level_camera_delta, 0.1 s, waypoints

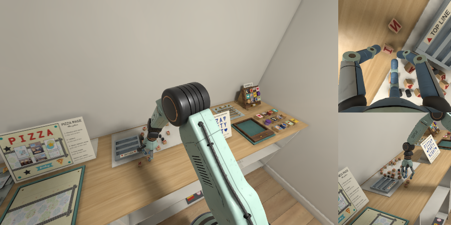R -140 679 421, -25 97 -9, -36 0 93, 31, tips 0 -43 147, 12 7 147, -12 7 146. Base. Camera 736, 0 62 79, 100 0 0

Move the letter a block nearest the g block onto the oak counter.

R500491509499500500501t500500500i500500500m500500500 B499500500
